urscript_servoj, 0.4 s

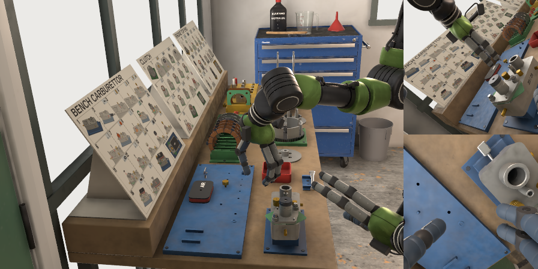R joints -27 7 98 -38 -92 -111, 506 -82 118, 0 0 -100, -66 75 0, 51, tips 0 -34 145, 12 34 147, -12 34 147. L joints 31 -19 101 59 -108 -63, 380 136 163, 56 -83 6, -51 -40 -76, 126, tips 0 75 145, 12 -74 147, -12 -74 147. Torso joints 776. Base. Camera 622 869 608, 1 -93 -37, -100 1 -6
servoj([-0.4683, 0.1222, 1.7131, -0.6717, -1.6126, -1.9335]) # right
rq_move(151) # right
set_thumb([0.000, -0.034, 0.145]) # right
set_index([0.012, 0.034, 0.147]) # right
set_middle([-0.012, 0.034, 0.147]) # right
servoj([0.5472, -0.3344, 1.7645, 1.0238, -1.8861, -1.1061]) # left
rq_move(0) # left
set_thumb([0.000, 0.075, 0.145]) # left
set_index([0.012, -0.074, 0.147]) # left
set_middle([-0.012, -0.074, 0.147]) # left
set_torso([0.776])
set_base([0.000, 0.000, 0.0000])

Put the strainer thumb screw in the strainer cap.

servoj([-0.3616, 0.1257, 1.6733, -0.6569, -1.5461, -1.9612]) # right
rq_move(188) # right
set_thumb([0.000, -0.021, 0.144]) # right
set_index([0.012, 0.023, 0.146]) # right
set_middle([-0.012, 0.024, 0.146]) # right
set_base([0.000, 0.000, -0.0002])
